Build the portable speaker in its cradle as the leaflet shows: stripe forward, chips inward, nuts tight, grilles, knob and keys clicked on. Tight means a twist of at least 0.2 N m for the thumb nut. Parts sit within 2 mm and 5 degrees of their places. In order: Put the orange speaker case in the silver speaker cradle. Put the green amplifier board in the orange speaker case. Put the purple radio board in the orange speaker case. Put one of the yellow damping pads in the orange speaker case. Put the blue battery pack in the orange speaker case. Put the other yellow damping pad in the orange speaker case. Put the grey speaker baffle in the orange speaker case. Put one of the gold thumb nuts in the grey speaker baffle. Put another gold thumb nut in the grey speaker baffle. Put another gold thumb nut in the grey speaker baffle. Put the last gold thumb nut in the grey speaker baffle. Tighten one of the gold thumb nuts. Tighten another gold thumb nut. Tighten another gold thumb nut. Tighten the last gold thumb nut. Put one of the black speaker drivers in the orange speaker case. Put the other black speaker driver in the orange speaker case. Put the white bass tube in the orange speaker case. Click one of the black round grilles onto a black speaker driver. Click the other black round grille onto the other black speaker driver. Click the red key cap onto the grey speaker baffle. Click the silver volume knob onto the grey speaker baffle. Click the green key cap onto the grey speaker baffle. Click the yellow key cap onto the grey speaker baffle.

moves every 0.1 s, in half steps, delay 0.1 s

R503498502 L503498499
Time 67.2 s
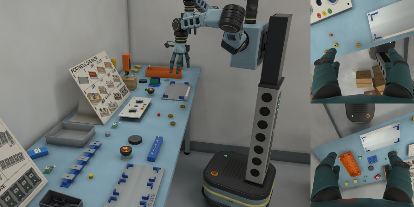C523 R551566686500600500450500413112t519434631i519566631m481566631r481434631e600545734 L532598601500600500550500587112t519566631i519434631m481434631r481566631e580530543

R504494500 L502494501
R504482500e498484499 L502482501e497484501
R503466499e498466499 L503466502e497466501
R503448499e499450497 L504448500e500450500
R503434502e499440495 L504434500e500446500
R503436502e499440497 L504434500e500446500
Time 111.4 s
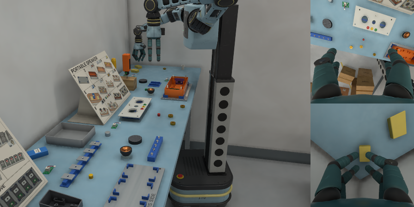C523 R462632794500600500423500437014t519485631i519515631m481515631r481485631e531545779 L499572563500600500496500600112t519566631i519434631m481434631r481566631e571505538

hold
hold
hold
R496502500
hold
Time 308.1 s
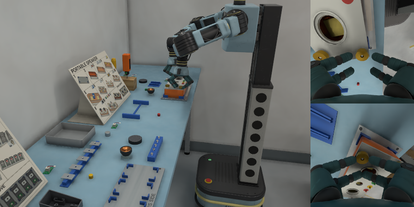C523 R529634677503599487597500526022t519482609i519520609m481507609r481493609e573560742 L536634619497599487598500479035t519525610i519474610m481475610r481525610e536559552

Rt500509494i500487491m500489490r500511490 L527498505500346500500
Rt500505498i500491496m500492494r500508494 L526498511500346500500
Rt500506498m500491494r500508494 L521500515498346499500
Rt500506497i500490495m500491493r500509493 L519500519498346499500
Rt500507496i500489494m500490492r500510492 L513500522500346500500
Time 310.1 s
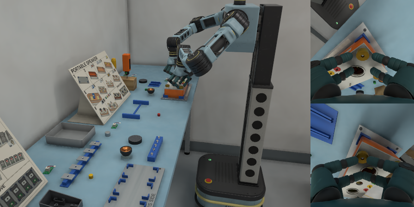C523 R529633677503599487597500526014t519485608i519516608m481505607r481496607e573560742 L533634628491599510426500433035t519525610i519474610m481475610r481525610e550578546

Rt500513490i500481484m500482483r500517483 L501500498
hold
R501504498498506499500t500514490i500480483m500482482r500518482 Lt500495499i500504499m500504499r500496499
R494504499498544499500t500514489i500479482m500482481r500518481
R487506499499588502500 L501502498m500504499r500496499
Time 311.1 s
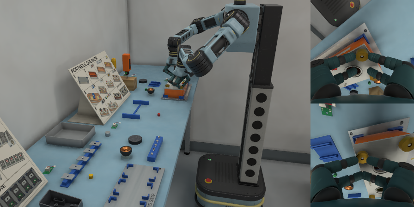C523 R525633677493599489588501452014t519485608i519516608m481505607r481496607e574562743 L533634627490599510430500429021t519518609i519480610m481482609r481518609e550578546

R488510523499646502500e508524495 Li500500499m500505500r500495500
R493510524499646502500e507526492 Lm500505500r500495500
R498510527501646503500e507526492 Lm500505500r500495500
R502510527501646503500e506528490 Lm500505500r500495500
R506510525501640503500e506526490 Lm500505500r500495500
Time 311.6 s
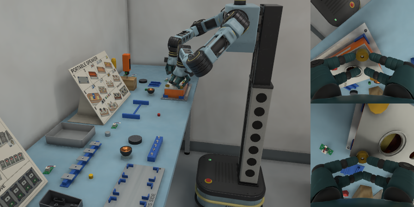C523 R523634681487599500507501400014t519485608i519516607m481505607r481496607e575566742 L533634627490599510430500429024t519520609i519480609m481489609r481511609e550578546

R508510519501602503500 Lm500505500r500495500
R504510512501560503500 Lt500497498i500505497m500504497r500497497
Lt500491494i500513492m500509491r500491491
Li500513492m500510491r500491491
Lt500493496r500491493
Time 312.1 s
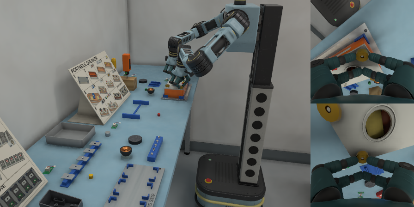C523 R524634684489599507446500416014t519485608i519516607m481505607r481496607e576569741 L533634627490599510430500429020t519518608i519482608m481494608r481506608e550578546

Lt500495498i500510495m500507495r500493495
R501510503502500501500 Lt500497500i500506497m500504498r500495498
R501510503502508501500 L501502503500506500500t500500501i500501500m500501499r500498499
R507510509502544501500 L506504506501544498500i500501500r500498499
R512510512502588501500 L511506509501586498500m500502499
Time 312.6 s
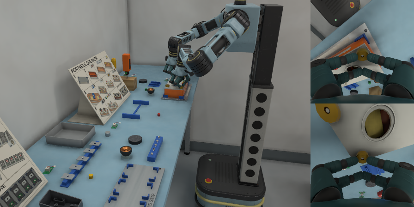C523 R524634685489599508444500417014t519485608i519516607m481505607r481496607e576569740 L533634627490599509429499429015t519516607i519484607m481494608r481506608e550578547

R518510513502622501500 L518508509501620498500t500499501i500502500m500503499r500497499
R522510513502638501500 L521508508502636501500
R525510508503644499500e508532484 L523510504502642501500
R526510504503646499500e509532482 L525512501503642499500
R526510499503648499500e511532481 L525512494501642498500
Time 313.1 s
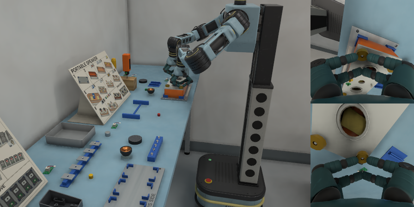C523 R527634687497599512402500478014t519485608i519516607m481505607r481496607e577574738 L536634628499599513400499496015t519516607i519484607m481494609r481506608e547574546

R525510494503640499500e513534482 L522512490501642498500
R519510495503602499500 L520512486501644498500
R511510497503558499500 L518510483501644498500
L515510479499644497500
L511510478499636497500
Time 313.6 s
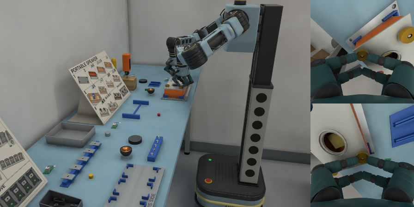C523 R531634686507599510417501556014t519485607i519516607m481505607r481496607e579579736 L541634627510599508442499581015t519516607i519484607m481494609r481506608e543569547

L509510482500600496500e487484511
hold
hold
L505510496499508497500
hold
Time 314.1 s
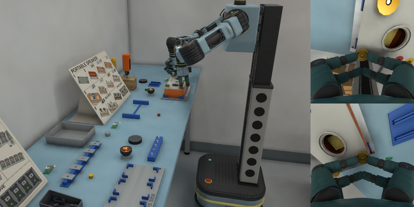C523 R531634686508599510419500559014t519485607i519516607m481505607r481496607e580579736 L542634624513599501500499600015t519516607i519484607m481494609r481506608e541566549

hold
R508510495501548498500 L503510490499548497500
R512510491501586498500 L501510482499594497500
R512510491502582497500t500514490i500479481m500481481 L497510477497630498500
R509510493502552497500 L491510476497646498500
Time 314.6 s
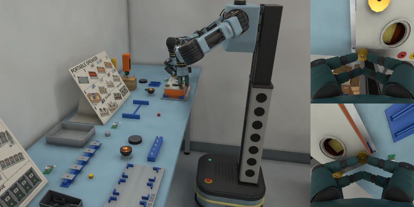C523 R532634685509599508432501573014t519485608i519516607m481505607r481496607e580581735 L541634623513599498521499598015t519516607i519484607m481494609r481506608e540565549

R505510499 L487510478497650498500
L483510482497652498500
L480510486497652498500
L478510489497646498500
L484510492497606498500
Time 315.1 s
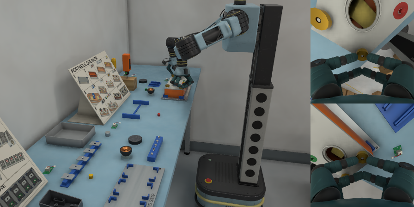C523 R533634684511599506449501586014t519485608i519516607m481505607r481496607e581582734 L538634619504599488595500533015t519516607i519484607m481494609r481506608e537561552

L491510495498562499500
hold
hold
hold
L500510496497500501500
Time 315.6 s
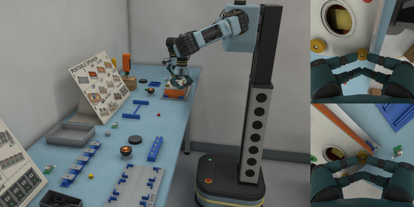C523 R533634684511599506449501586014t519485608i519516607m481505607r481496607e581582734 L536634619498599487599500486015t519515607i519484607m481494609r481506608e536559552

R504510498501528498500 L497510498497524501500
R506510490501570498500 L490510501497568501500
R508510486501586498500 L487510502497584501500
R506510490501568498500 L490510501497566501500
hold
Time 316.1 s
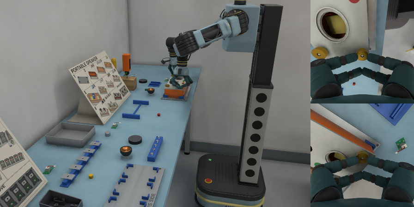C523 R533634683512599502473501596014t519485608i519516607m481505607r481496607e583585733 L535634619495599488592500462015t519515607i519484607m481494609r481506608e535557553

hold
R503510499502508497500
hold
hold
L495512501498546499500e493488508
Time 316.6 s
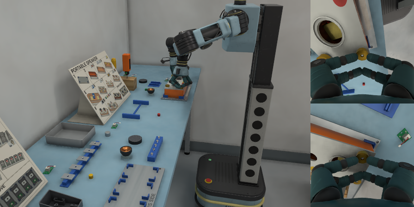C523 R533634682513599501487501599014t519485608i519516607m481505607r481496607e583586732 L534634619493599489586500448015t519515607i519484607m481494609r481506608e535557553

Re499498502 L490512508497584501500
L490510508499582502500
L493510503499554502500
hold
L499512497i500503500m500504497r500496497
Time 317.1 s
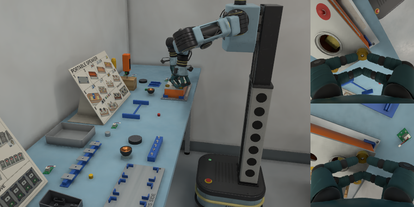C523 R533634682513599501487501599014t519485608i519516607m481505607r481496607e583585732 L533634621489599492561501421015t519516607i519484606m481494609r481506608e534553553

hold
Lt500498500i500504499m500505496r500495496
L497512501497526501500
L495512509497568501500t500497500i500506499m500506496r500494496
L494512510499584502500
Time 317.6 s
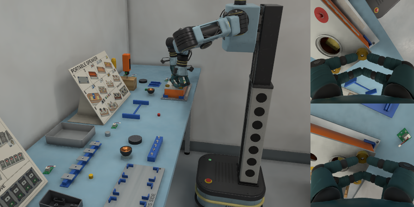C523 R533634682513599501487501599014t519485608i519516607m481505607r481496607e583585732 L533634621489599493556500417015t519516607i519484606m481494608r481506608e534553553

L495512509499566502500t500497499i500507498m500507495r500493495
hold
Lt500498500i500506498m500506496r500494496
L495512497499506502500i500504499m500505497r500496497
hold
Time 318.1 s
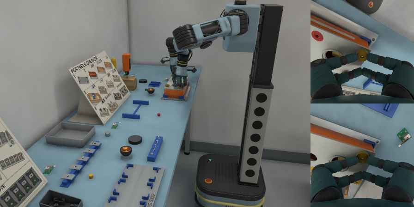C523 R533634682513599501488501599014t519485608i519516607m481505607r481496607e583585732 L532634623487599497521500402014t519515606i519485607m481494608r481505608e533551554

Li500506498m500506496r500494496
Rt500511493i500483486m500485486r500515486 Li500505498m500505497r500495497
Rt500504498i500493496m500494496r500506496 Lt500499500i500502500m500502499r500498499
Rt500499500i500501500m500501500r500499500 Lt500501500i500499500m500499500r500501500
Rt500497500i500503500m500503500r500497500 Lt500503500i500497500m500497500r500503500
Rt500494500i500506500m500505499r500495499 Lt500506500i500494500m500495499r500505499
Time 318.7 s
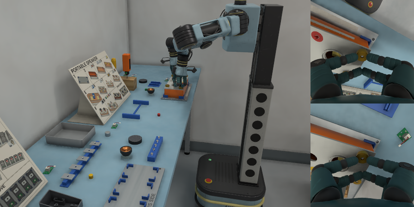C523 R533634682513599501488501599015t519485607i519516607m481506608r481495608e583585732 L532634623487599497520500402014t519515606i519484607m481493609r481506609e533551554

Rt500487505i500513506m500517501r500482501 Lt500512505i500488505m500483501r500518501
Rt500486505i500515507m500517501 Lt500512505i500486507m500483501
Ri500510505r500486501 Lt500506502i500488506
Rt500497501i500503502 L504500500t500500499i500495503
Rm500503500r500497500
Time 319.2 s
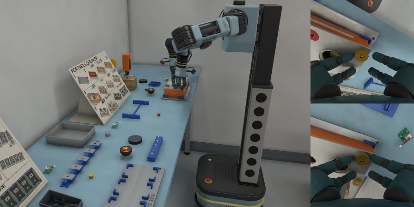C523 R533635682514599501489500599037t519473611i519527611m481523609r481478609e583585732 L531635622487599497520500402036t519527611i519474610m481477610r481523610e533551554

R502498501t500500499i500499499 L502500501
R502482501499498502500t500502499i500497499m500497499r500502499 L505484503
R499460502499494502500t500504498i500493497m500493497r500506497e487480513 L506464501500498500500i500497502
R488440509498488503500t500501499i500499499m500501500r500499500e478462522 L503438495501492498500i500499500
R472436520496478507500r500498501e471446529 L497424477503484499500i500501498
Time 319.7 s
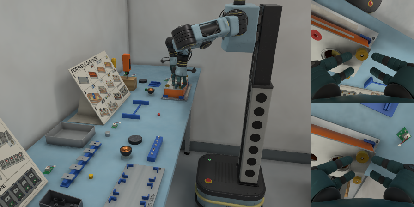C523 R533632682513599501488501599033t519475610i519525610m481523609r481477608e583585733 L532633623486599497520500402036t519525609i519473612m481475610r481525610e533550553

R443462540496462511500m500504502r500496502e473442530 L480442444505462499500i500502498
R418496558495448516500e478452524 L465472407508438498500
R411518563497446517500e485466514 L455498382509420496500
R419522556497450517500 L450510370509410496500
R447516538497466512500 L449512367509408496500
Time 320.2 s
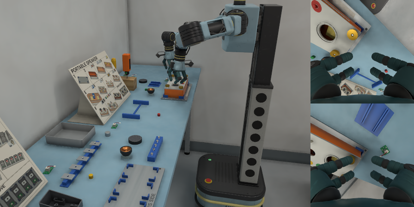C523 R521627690506600501463502593034t519475610i519525610m481525610r481475609e578575738 L527624611489599498548504412035t519525609i519474610m481475610r481525610e541545539

R473510521 L449512367508408498500
L450512365508408498500
L450514365507408497500
L448514366507408497500
L448514366505408496500
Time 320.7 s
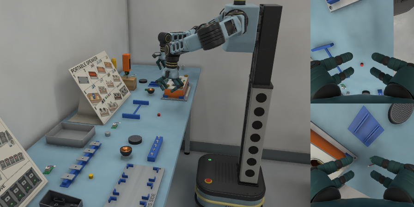C523 R514629695501600500449501586034t519475610i519525610m481525610r481475610e577574739 L517626584493600499591506459034t519525609i519474610m481475610r481525610e558545523

L448512366504408498500
L449512367504408498500
L449512367504408498500
L449512367502408497500
L449512367502408497500
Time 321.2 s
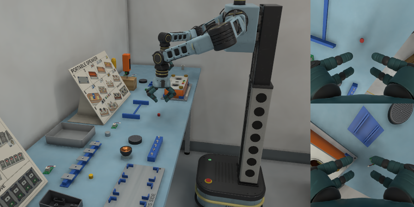C523 R514629695500600500449500586034t519475610i519525610m481525610r481475610e577574739 L506629556497600500597503522034t519525609i519474610m481475610r481525610e567544518

L450510370502410497500
L455510384499420497500
L463506406499434497500
L476504439498458499500
L490500470499478502500
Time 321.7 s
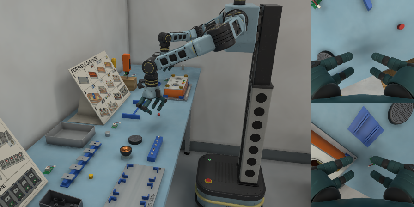C523 R514629695500600500449500586034t519475610i519525610m481525610r481475610e577574739 L496632531500600500568499573034t519525609i519474610m481475610r481525610e565545519

L496500491
hold
L502498501
hold
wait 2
R502500504 L502498504
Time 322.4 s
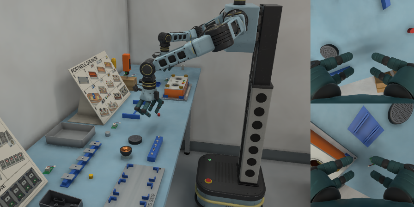C523 R514629695500600500449500586034t519475610i519525610m481525610r481475610e577574739 L494632527500600500561500580034t519525609i519474610m481475610r481525610e564545520

hold
hold
R502500501
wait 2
B500503500
B502510500
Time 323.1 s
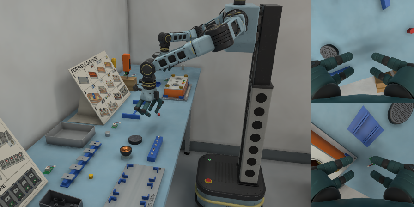C523 R514629695500600500449500586034t519475610i519525610m481525610r481475610e577574739 L494632527500600500561500579034t519525609i519474610m481475610r481525610e564545520

B504521500
B506533500
B508542500
L500504493 B509549500
B510554500
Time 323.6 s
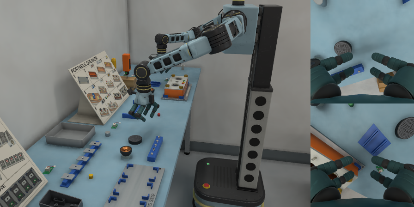C523 R508629680500600500449500586034t519475610i519525610m481525610r481475610e572574726 L488632513500600500561500579034t519525609i519474610m481475610r481525610e559545507

B510556500
B510555500
B509553500
B509548500
B508541501
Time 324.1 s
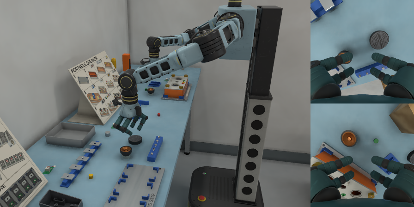C523 R497629652501600500449500586034t519475610i519525610m481525610r481475610e561574698 L477632485500600500561500579034t519525609i519474610m481475610r481525610e548545479

B506532501
B504521500
B502510500
hold
hold
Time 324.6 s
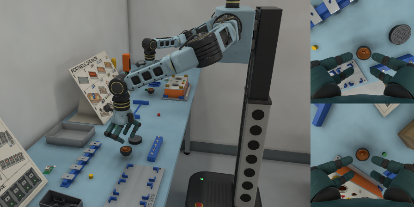C523 R492629640501600500449500586034t519475610i519525610m481525610r481475610e555574684 L472632473500600500561500580034t519525609i519474610m481475610r481525610e542545465

hold
hold
hold
hold
hold
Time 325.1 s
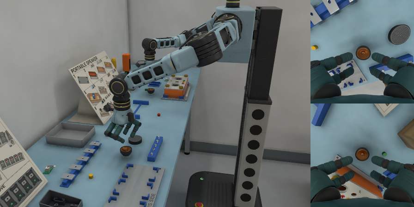C523 R492629640501600500449500586034t519475610i519525610m481525610r481475610e555574684 L472632473500600500561500580034t519525609i519474610m481475610r481525610e542545465

hold
hold
hold
hold
Rt500496505i500504505m500503505r500497505
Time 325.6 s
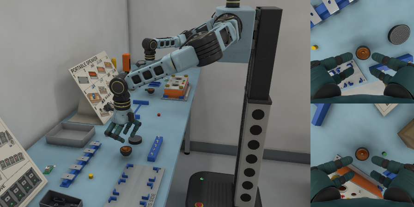C523 R492629640500600500449500586034t519475610i519525610m481525610r481475610e555574684 L472632473500600500561500580034t519525609i519474610m481475610r481525610e542545465

Rt500486515i500515515m500515515r500485515
Rt500472520i500530520m500529520r500471520
Rt500465516i500534517m500534517r500466517
Rt500476508i500528509m500528509r500472509
Ri500516502m500517502
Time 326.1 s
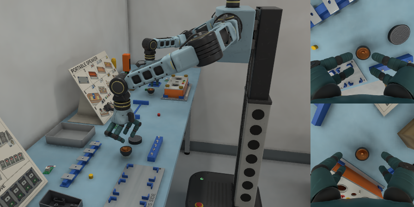C523 R492629640500600500449500586097t519442631i519555631m481555631r481445630e555574684 L472632473500600500561500580034t519525609i519474610m481475610r481525610e542545465

Rt500495500r500493500
hold
Rt500501500i500497500m500497500r500503500
Rt500512500i500488500m500488500r500512500
Rm500488500
Rt500510499i500489499m500489499r500510499
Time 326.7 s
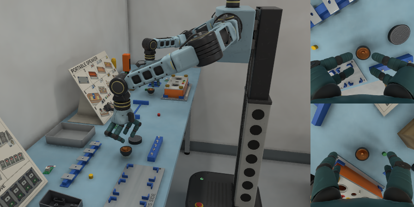C523 R492629640500600500449500586108t519438632i519562632m481563631r481438632e555574684 L472632473500600500561500580034t519525609i519474610m481475610r481525610e542545465

Rt500509499i500490499m500489499r500510499
Rt500510500i500489500m500489500r500511500
Rt500511500i500488500m500488500r500512500
Rt500512500i500487500m500487500r500512500
Rt500511500i500489500m500489500r500511500
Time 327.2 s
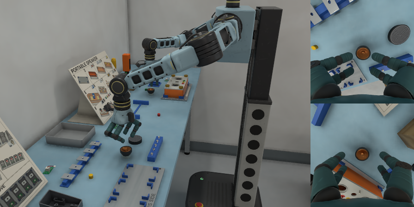C523 R492629640500600500449500586073t519455631i519545631m481545631r481455631e555574684 L472632473500600500561500580034t519525609i519474610m481475610r481525610e542545465

Rt500507499i500489499m500489499r500511499
Rt500502500i500498500m500498500r500502500
Rt500508499i500489499m500489499r500511499
Rt500501500i500501500m500500501r500500501
R503516502m500501500r500499500
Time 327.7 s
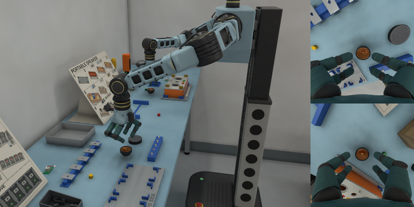C523 R492629640500600500449500586050t519466631i519533631m481533631r481466631e555574684 L472632473500600500561500580034t519525609i519474610m481475610r481525610e542545465

R503538502t500497500r500496500
R504552500
R504554500m500501500
R503546502
R503540502501500503500
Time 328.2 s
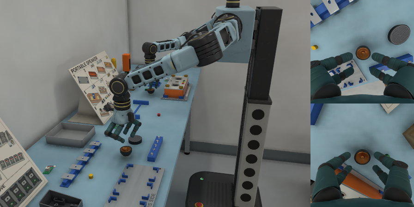C523 R492636640501600500449500586051t519466631i519534631m481534631r481466631e555576683 L472632473500600500561500580034t519525609i519474610m481475610r481525610e542545465

R503526502
hold
R502504501
hold
hold
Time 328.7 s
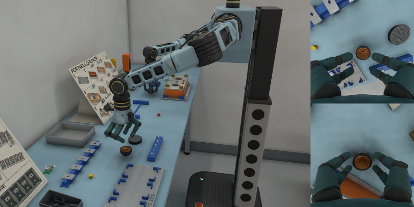C523 R492641640500600500449500586051t519466631i519534631m481534631r481466631e556578682 L472632473500600500561500580034t519525609i519474610m481475610r481525610e542545465

hold
Rt500505500i500495500m500495500r500505500
hold
Rm500495500r500505500
Rt500505500i500496500m500495500r500505500
Ri500496500m500495500r500505500
Rt500504500i500496500m500495500r500505500
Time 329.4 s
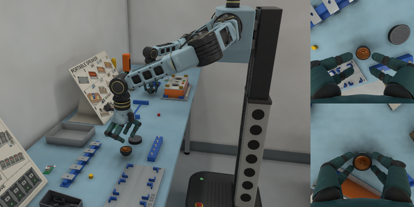C523 R492641640500600500449500586040t519473631i519529631m481528631r481471631e556578682 L472632473500600500561500580034t519525609i519474610m481475610r481525610e542545465

Rt500504500i500496500m500495500r500505500
Rt500504500i500496500m500495500r500505500
Rt500504500i500496500m500495500r500505500
Rt500504500i500496500m500501500r500500499
Rt500499501i500496501m500501500r500499500
Rt500501500i500499500m500497499r500503499
Rt500507498i500490497m500486496r500513497
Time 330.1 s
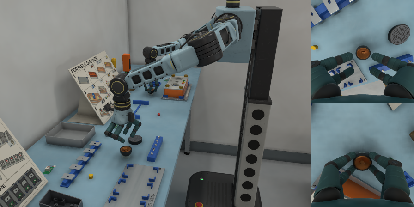C523 R492641640500600500449500586029t519478631i519523631m481525631r481476631e556578682 L472632473500600500561500580034t519525609i519474610m481475610r481525610e542545465

Rt500512496i500484494m500480494r500520494
Rt500512495i500483493m500480493r500520493
Rt500511496i500484494
hold
Rt499509497
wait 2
Lt500501501i500499501m500499501r500501501
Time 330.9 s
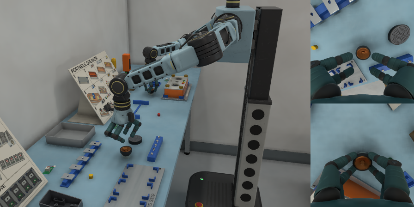C523 R492641640500600500449500586023t519481630i519520630m481522631r481478631e556578682 L472632473500600500561500580034t519525609i519474610m481475610r481525610e542545465

Lt500508510i500492510m500492510r500508510
Lt500521519i500478519m500478519r500523519
Lt500533520i500470520m500470520r500530520
Lt500532512i500468513m500468513r500532513
Li500480505m500480505r500520505
